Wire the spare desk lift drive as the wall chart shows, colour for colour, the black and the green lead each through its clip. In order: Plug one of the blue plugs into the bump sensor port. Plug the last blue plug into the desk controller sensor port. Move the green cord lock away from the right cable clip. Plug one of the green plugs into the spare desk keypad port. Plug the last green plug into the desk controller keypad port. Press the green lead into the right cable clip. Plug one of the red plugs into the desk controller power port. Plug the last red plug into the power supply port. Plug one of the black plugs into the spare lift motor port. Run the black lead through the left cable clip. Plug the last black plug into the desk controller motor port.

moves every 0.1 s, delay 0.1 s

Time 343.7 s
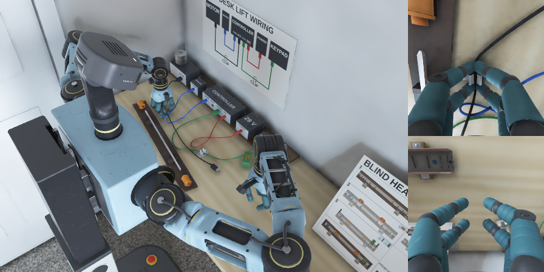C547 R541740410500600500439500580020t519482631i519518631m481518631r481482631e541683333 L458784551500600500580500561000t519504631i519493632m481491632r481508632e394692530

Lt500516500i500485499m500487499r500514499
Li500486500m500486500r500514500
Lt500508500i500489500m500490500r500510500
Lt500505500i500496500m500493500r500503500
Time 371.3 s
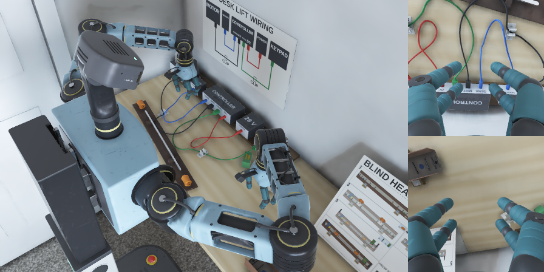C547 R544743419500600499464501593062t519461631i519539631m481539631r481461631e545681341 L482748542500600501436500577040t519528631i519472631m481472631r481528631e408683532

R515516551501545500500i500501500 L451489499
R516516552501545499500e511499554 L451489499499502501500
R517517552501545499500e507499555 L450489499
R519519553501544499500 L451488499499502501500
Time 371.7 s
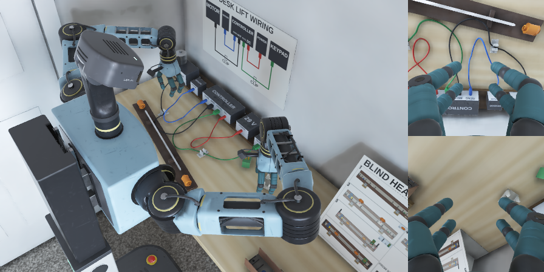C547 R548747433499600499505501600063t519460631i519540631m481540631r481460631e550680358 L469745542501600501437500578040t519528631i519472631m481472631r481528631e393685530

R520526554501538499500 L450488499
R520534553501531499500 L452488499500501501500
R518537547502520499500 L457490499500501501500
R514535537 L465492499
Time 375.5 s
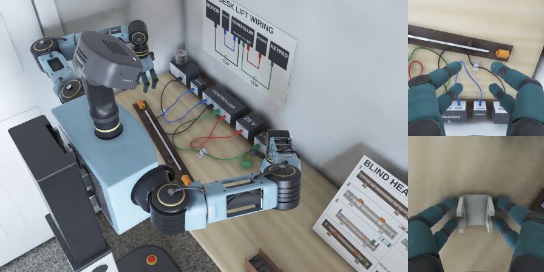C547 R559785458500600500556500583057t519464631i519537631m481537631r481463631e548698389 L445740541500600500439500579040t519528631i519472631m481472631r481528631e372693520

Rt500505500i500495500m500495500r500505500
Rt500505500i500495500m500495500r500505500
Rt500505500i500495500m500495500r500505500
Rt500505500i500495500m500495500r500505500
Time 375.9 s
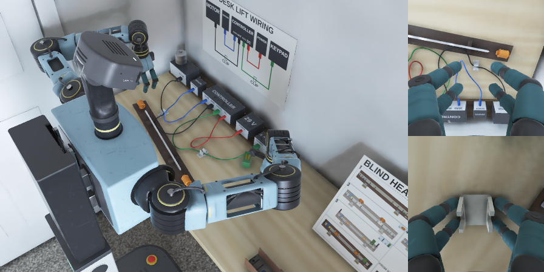C547 R559785458500600500556500583049t519469631i519534631m481533631r481466631e548698389 L445740541500600500439500579040t519528631i519472631m481472631r481528631e372693520

Rt500505500i500495500m500495500r500505500
Rt500505500i500495500m500495500r500505500
Rt500500499i500499500m500495500r500505500
Rt500500499m500500499r500506500
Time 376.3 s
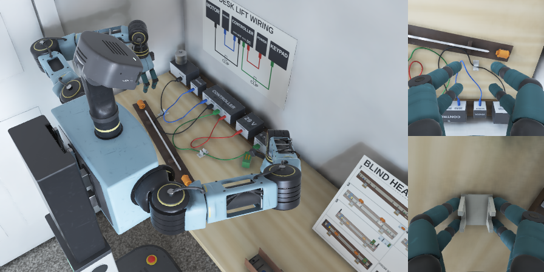C547 R559784458500600500556500583042t519472631i519530631m481529631r481470631e548698389 L445740541500600500439500579040t519528631i519472631m481472631r481528631e372693520

Rt500504499i500495499m500495499r500504499
Rt500509499i500489498m500489498r500511498
Rt500512498i500482496m500482496r500517496
Ri500481495m500482495r500517495
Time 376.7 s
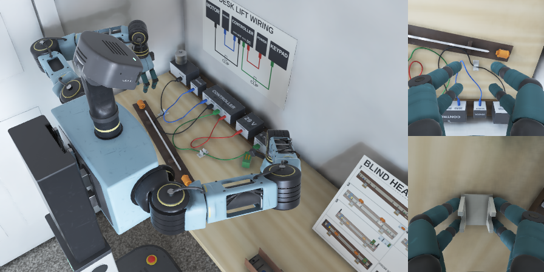C547 R559785458500600500556500583040t519473631i519530631m481528631r481472631e548698389 L445740541500600500439500579040t519528631i519472631m481472631r481528631e372693520

Rt500511497
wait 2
R499491498
R499482498500498501500
R499476495500489500500
R498477491500477500500
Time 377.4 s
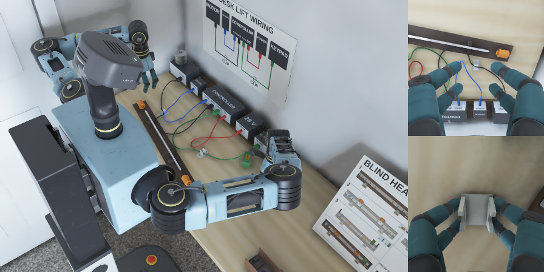C547 R559783458500600500555500583039t519474631i519529631m481528631r481473631e548697389 L445740541500600500439500579040t519528631i519472631m481472631r481528631e372693520

R496483488500467500500e504488488
R496489486500461500500 Le502499501
R497494485500458501500
R498497485500457501500
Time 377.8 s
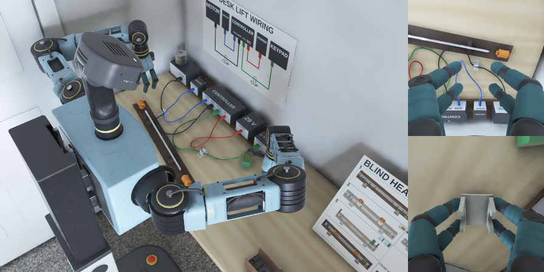C547 R558777455500600500529500596039t519474631i519529631m481528631r481473631e550693385 L445740541500600500439500579040t519528631i519472631m481472631r481528631e372693520

R498499485500456500500
R499500485500456500500
R500501485499456500500
R501503485499457500500
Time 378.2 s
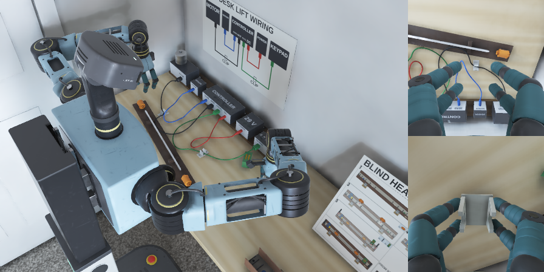C547 R558776451500600500483500599039t519474631i519529631m481528631r481473631e551692380 L445740541500600500439500579040t519528631i519472631m481472631r481528631e372693520

R501507486499459500500
R502511487500463500500
R501515491500473500500
R501518494
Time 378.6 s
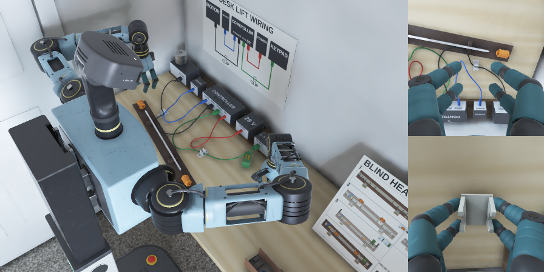C547 R558778447500600500446500584039t519474631i519529631m481528631r481473631e551693377 L445740541500600500439500579040t519528631i519472631m481472631r481528631e372693520

R500516497e499505503
R500512498
R500508499
R499507499
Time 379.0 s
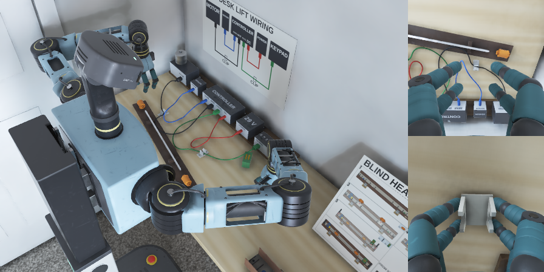C547 R558783446500600499431500573039t519474631i519529631m481528631r481473631e551695377 L445740541500600500439500579040t519528631i519472631m481472631r481528631e372692520

hold
hold
hold
hold
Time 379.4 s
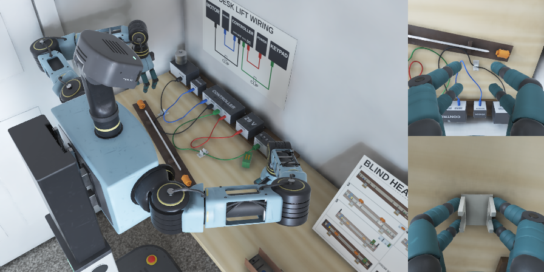C547 R558785446500600500431500573039t519474631i519529631m481527631r481472631e551696377 L445740541500600500439500579040t519528631i519472631m481472631r481528631e372692520

Rt500505499i500491498m500491498r500508498
Rt500501500i500501500m500501500r500500501
Rt500498500i500502500m500502500r500498500
Rt500496500i500504500m500504500r500496500
Rt500489500i500509500m500509500r500489500
Rt500488500i500511500m500511500r500488500
Rt500488500i500512500m500512500r500488500
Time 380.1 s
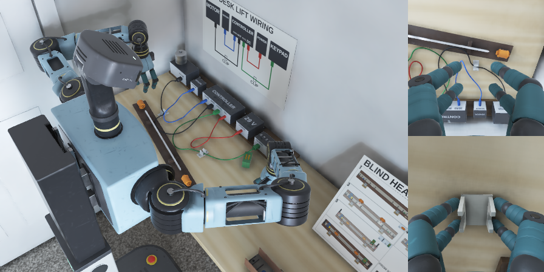C547 R558785446500600500431500573047t519469631i519532631m481531631r481469631e551696377 L445740541500600500439500579040t519528631i519472631m481472631r481528631e372692520

Rt500492500i500509500m500509500r500491500
Rt500499500m500507500
Rt500503500i500500501m500502500r500499500
Rt500505500i500492500m500492500r500507500
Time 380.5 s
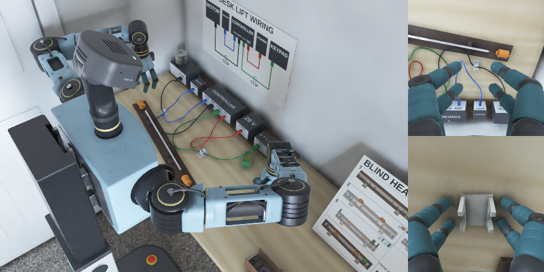C547 R558785446500600500431500573069t519458631i519543631m481541631r481459631e551696377 L445740541500600500439500579040t519528631i519472631m481472631r481528631e372692520

Rt500509500i500484499m500484499r500515499
Rt500511499i500479498m500479498r500520498
Rt500511499i500482498m500485498
R500496499t500505500i500494500m500496500r500505500
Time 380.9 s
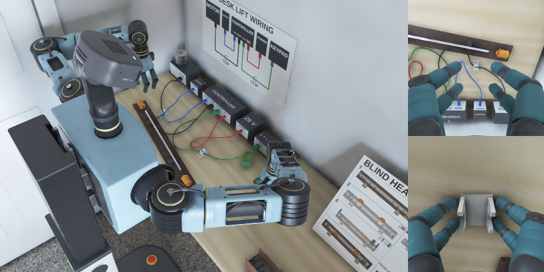C547 R558785446500600500431500573050t519466631i519532630m481530630r481469630e551696377 L445740541500600500439500579040t519528631i519472631m481472631r481528631e372692520

R500486499t500504500i500496500m500495500r500507500
R500474499t500497501i500504501m500503501r500499501
R500464499
R500454499
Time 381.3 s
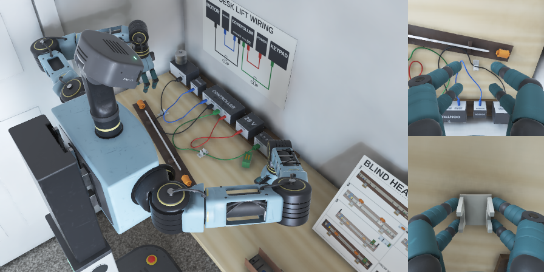C547 R558782446500600500431500573042t519470631i519529631m481528631r481471631e551695376 L445740541500600500439500579040t519528631i519472631m481472631r481528631e372692520

R499443499t500496500i500505500m500506500r500495500e500473489
R500439499t500494500i500507500m500508500r500492500
R500443498
R499457498
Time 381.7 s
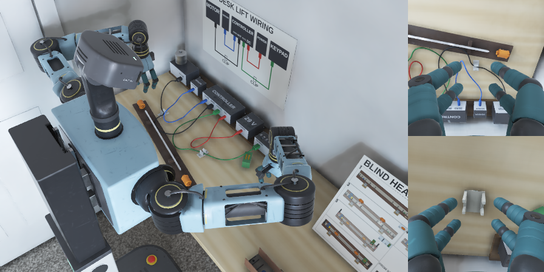C547 R558766446500600500431500573052t519465631i519534631m481533631r481467631e551687373 L445740541500600500439500579040t519528631i519472631m481472631r481528631e372693520

R499474499
hold
R500496499
hold
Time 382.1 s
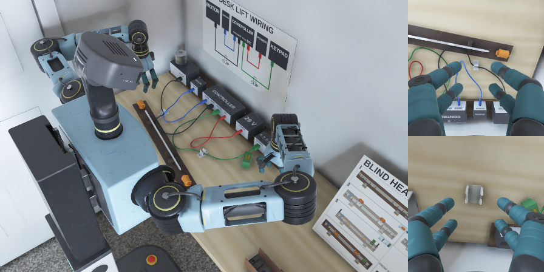C547 R558755446500600500431500573059t519462631i519537631m481537631r481462631e551683371 L445740541500600500439500579040t519528631i519472631m481472631r481528631e372693520

hold
R496495488t500502500i500497500m500497500r500503500
R493490475t500506499i500491499m500491499r500509499
R488483458t500502500i500497500m500497500r500503500
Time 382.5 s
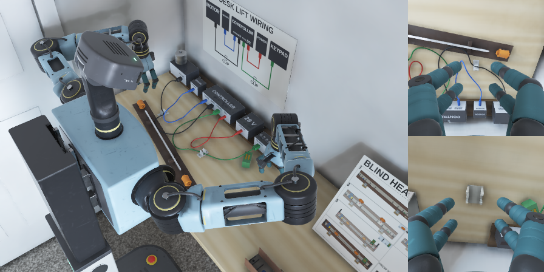C547 R558755445500600500431500573057t519463631i519536631m481536631r481463631e551683371 L445740541500600500439500579040t519528631i519472631m481472631r481528631e372693520

R485477445t500506499i500491499m500491499r500509499e492491444
R482474437t500501500i500501500m500501500r500499500
R480473434r500499500
R479473433m500503501
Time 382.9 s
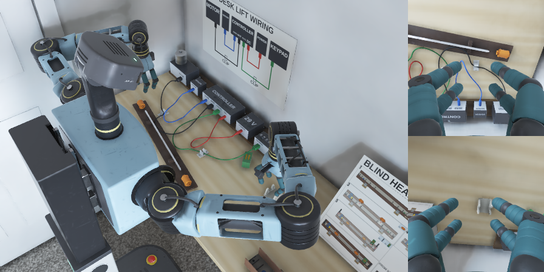C547 R554749431501600500431500573046t519468631i519530631m481530630r481470631e549681355 L445740541500600500439500579040t519528631i519472631m481472631r481528631e372693520

R480473435
R482476442
R485481452
R490488468
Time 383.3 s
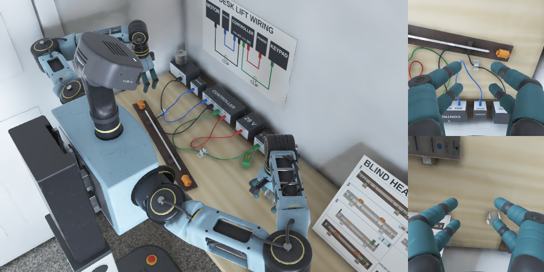C547 R548741411501600501431500573049t519467631i519533631m481533631r481467631e541683334 L445740541500600500439500579040t519528631i519472631m481472631r481528631e372693520

hold
R498497493
hold
hold
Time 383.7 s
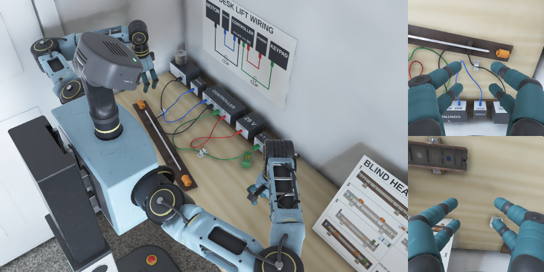C547 R546738403500600500431500573050t519467631i519533631m481533631r481467631e537686327 L445740541500600500439500579040t519528631i519472631m481472631r481528631e372693520

hold
hold
hold
hold
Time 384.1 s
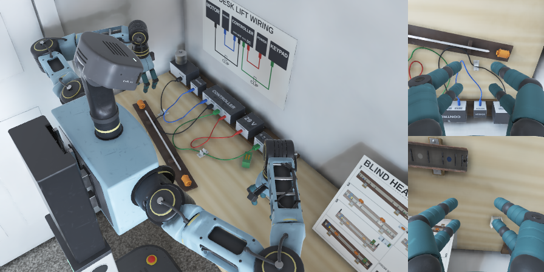C547 R546737403500600500431500573050t519467631i519533631m481533631r481467631e537686327 L445740541500600500439500579040t519528631i519472631m481472631r481528631e372693520

hold
hold
hold
hold
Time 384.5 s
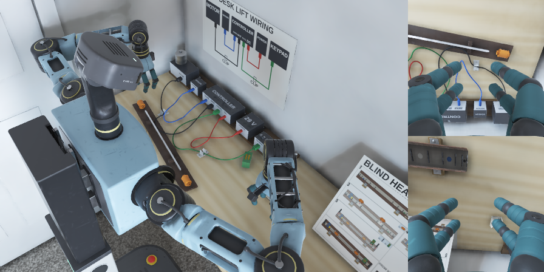C547 R546737403500600500431500573050t519467631i519533631m481533631r481467631e537686327 L445740541500600500439500579040t519528631i519472631m481472631r481528631e372693520

done
